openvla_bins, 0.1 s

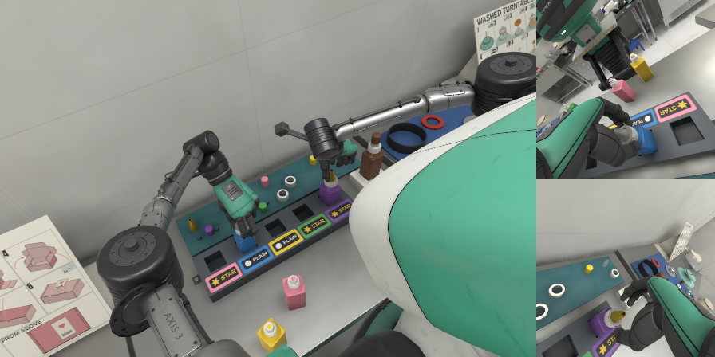R 162 -23 825, 9 66 75, 52 -67 53, 44, tips 10 18 124, 24 78 125, 6 76 125, -10 41 59, -22 40 53. L -67 119 783, 10 66 74, -67 -50 54, 26, tips 20 -27 124, 24 -67 125, 6 -69 125, -10 -43 56, -22 -41 51. Base. Camera 776, -10 -66 -74

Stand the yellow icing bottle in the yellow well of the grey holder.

123 133 119 126 116 114 164 128 128 128 128 128 128 128 128 128 128 128 130 128 128 129 128 128 128 128 128 128 28 128 128 128 128 128 128 128 128 128 128 128 128 128 128 128 128 128 128
